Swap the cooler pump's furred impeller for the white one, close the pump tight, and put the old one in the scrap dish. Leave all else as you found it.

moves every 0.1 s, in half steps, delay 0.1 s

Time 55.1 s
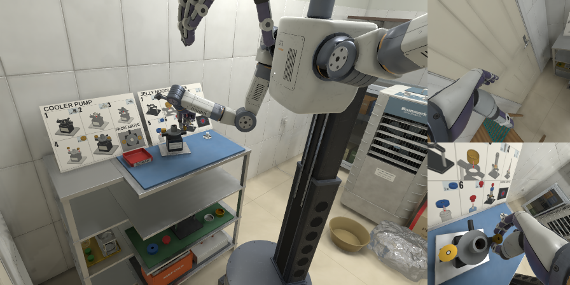C527 R469632541500600500535500594019t515531623i523564624m506565625r490541563l479540558e541604510 L504506343500600500598500522096t515512623i521394624m504394625r487393622l472396602e605485333

R505500504500400500500t500514496i499494499m500491497r500500497l501501498e585512578
R503500505500396500500t499516495i499494498l501501498e586502613
R502500503500396500500r500501497l500501498e581486638
R502502503500394500500t497517494l500500498
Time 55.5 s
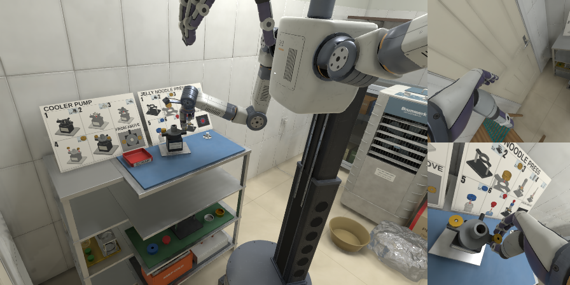C527 R469632541501600501473500596018t518530624i523562625m506563624r490541560l479540554e556607525 L505506344500600500598500522096t515512623i521394624m504394625r487393622l472396602e605485333

R502502503498396501500t496517494r500501497l500500498e566458631
R503500505498402501500
R503500505498416501500t497513496i500497499m500495498l500501499
R500500504500476500500t499504499i500498499m500498499r500500501l500500501
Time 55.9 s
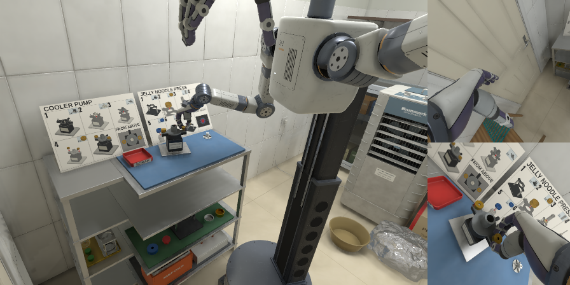C527 R470632540500600501416500554017t518530624i523563624m506563624r490542557l479540552e568599552 L505506344500600500598500522096t515512623i521394624m504394625r487393622l472396602e605485333

R500500504500538500500t500498500i500501500m500501500
R499502503500582500500t499497500i499502500m500502500
R500502500500596500500e450544387
R498502497500604500500e430530405
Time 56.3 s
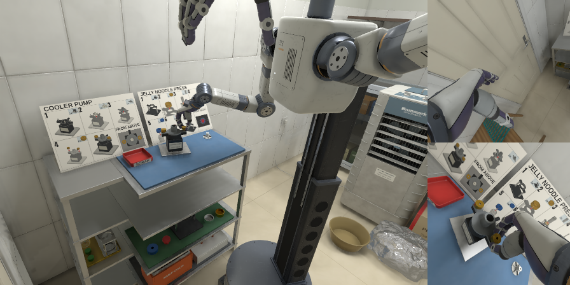C527 R470632541500600500423500564022t519527624i523564624m506564624r490542558l478541553e567601547 L505506344500600500598500522096t515512623i521394624m504394625r487393622l472396602e605485333

R496500498500604500500e418516424
R497498499500602500500i500499500
R497498499502602499500t497499501i501499501m501498501r500498508l501498507
R497498499502598499500e415494385
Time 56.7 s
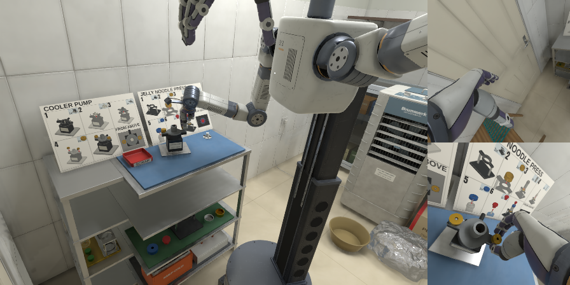C527 R470632541500600500485500599025t518526624i523565624m506565624r490542558l478541553e553606529 L505506344500600500598500522096t515512623i521394624m504394625r487393622l472396602e605485333

R496500498500584500500t498501500i501503501m500501500e425484377
R500502496499524498500t500508498i500500499m500499499r500501501l500501500e477494446
R501502497501458497500t501518495i499493498m499493497r500500497l500500498
R504500502502416499500t502521494i499490497m499489496l501500497
